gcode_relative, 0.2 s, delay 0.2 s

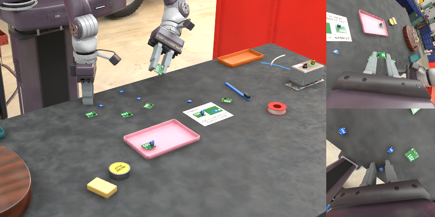R 419 -160 873, 0 0 -100, 79 -62 0, 28. L 547 3 969, 45 -71 -55, -45 -71 54, 24. Camera 1608 -882 1585, -67 57 -48, 64 77 2

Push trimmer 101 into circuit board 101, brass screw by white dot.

T1 G91 G1 X0.1 Y0.4 Z0.1 A0.0 B0.0 C0.3 S2.4
T2 G91 G1 X0.0 Y0.0 Z0.0 A0.0 B0.0 C0.0 S0.0
